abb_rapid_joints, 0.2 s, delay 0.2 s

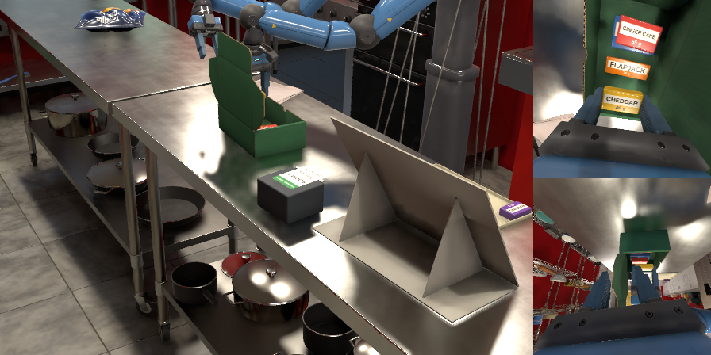R joints 23 37 75 50 -110 -93, 634 -273 1166, 18 70 -69, -98 9 -17, 43. L joints -30 43 61 0 -104 -64, 595 -79 1091, 0 0 -100, 100 -6 0, 63. Torso joints 845. Base. Camera 1586 1641 1801, -46 -77 -44, -86 52 0
T_ROB_R: MoveAbsJ [22.5,36.6,74.9,49.6,-110.2,-92.8], vmax, fine, tool0;
T_ROB_R: g_MoveTo 43.1;
T_ROB_L: MoveAbsJ [-29.7,43.5,61.0,0.1,-104.5,-63.9], vmax, fine, tool0;
T_ROB_L: g_MoveTo 62.9;
Set_torso [845.0];
Set_base [0.0,0.0,0.0];

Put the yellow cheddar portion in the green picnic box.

T_ROB_R: MoveAbsJ [22.5,36.6,74.7,49.6,-110.2,-92.9], vmax, fine, tool0;
T_ROB_L: MoveAbsJ [-30.5,45.1,47.9,0.5,-93.2,-64.6], vmax, fine, tool0;
T_ROB_L: g_MoveTo 55.1;
Set_base [-0.1,0.0,0.0];
